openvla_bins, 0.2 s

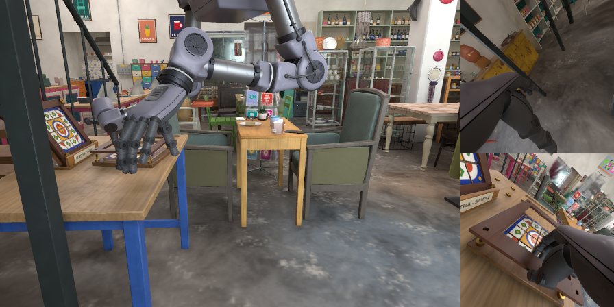R -450 -15 1224, 2 93 37, 13 -37 92, 28, tips 16 26 124, 22 69 125, 5 69 125, -12 43 56, -28 40 50. L -152 7 562, 1 96 27, 63 -22 75, 96, tips 15 12 123, 26 -105 124, 5 -106 125, -16 -106 122, -40 -102 103. Base. Camera 1162, -1 -96 -27

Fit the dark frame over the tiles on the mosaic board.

127 132 130 128 128 128 34 128 128 128 128 128 128 128 128 128 128 128 128 128 128 128 128 128 128 128 128 128 255 128 128 128 128 128 128 128 128 128 128 128 128 128 128 128 128 128 128
